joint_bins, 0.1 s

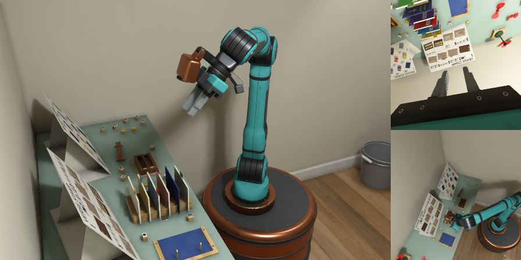R joints -46 -5 81 -32 76 50, 567 361 464, 67 -5 -74, 7 100 0, 34. Camera 983 1247 960, -38 -78 -50, -90 44 -1

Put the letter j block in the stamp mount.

133 126 130 135 123 117 79
